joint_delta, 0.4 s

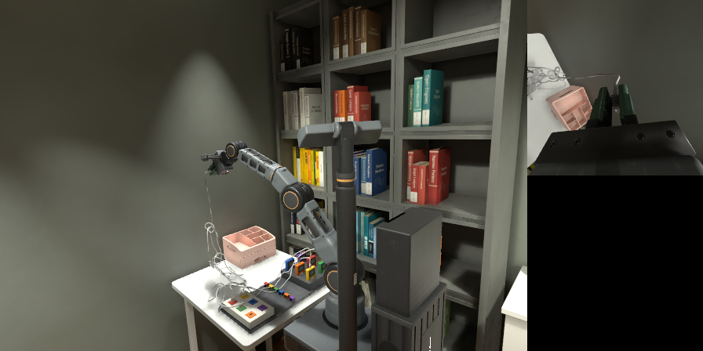R joints -10 28 37 -1 56 -82, 680 107 549, 84 14 -52, 53 -5 84, 15. Torso joints 400. Base. Camera -495 832 762, 74 -65 -18, -67 -74 -6

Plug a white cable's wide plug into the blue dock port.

R497474529502303421486 B500500500
